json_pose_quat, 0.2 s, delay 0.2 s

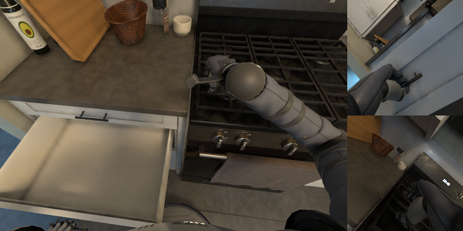R 522 -142 1027, 34 -1 -94, 94 0 34, 52, tips 15 13 124, 21 80 125, 4 80 125, -13 81 122, -27 82 109. L 156 391 623, 63 -10 -77, -76 13 -64, 0, tips 15 -43 123, 20 -52 125, 5 -48 125, -12 -55 121, -28 -58 109. Base. Camera 123 -3 1396, 58 -3 -81, -5 -100 0
{"right": {"position": [0.522, -0.142, 1.027], "rotation": [0.126, 0.697, 0.696, 0.121], "gripper": 0.052, "thumb": [0.015, 0.013, 0.124], "index": [0.021, 0.080, 0.125], "middle": [0.004, 0.080, 0.125], "ring": [-0.013, 0.081, 0.122], "little": [-0.027, 0.082, 0.109]}, "left": {"position": [0.156, 0.391, 0.623], "rotation": [0.222, -0.608, 0.718, -0.257], "gripper": 0.000, "thumb": [0.015, -0.043, 0.123], "index": [0.020, -0.052, 0.125], "middle": [0.005, -0.048, 0.125], "ring": [-0.012, -0.055, 0.121], "little": [-0.028, -0.058, 0.109]}, "base": [0.000, 0.000, 0.000]}

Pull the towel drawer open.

{"right": {"position": [0.522, -0.143, 1.028], "index": [0.021, 0.080, 0.126], "middle": [0.004, 0.081, 0.125]}, "left": {"position": [0.155, 0.389, 0.625], "rotation": [0.222, -0.608, 0.716, -0.260], "gripper": 0.001, "thumb": [0.015, -0.038, 0.123], "index": [0.021, -0.057, 0.124], "middle": [0.005, -0.053, 0.124], "ring": [-0.012, -0.060, 0.121], "little": [-0.028, -0.063, 0.109]}}
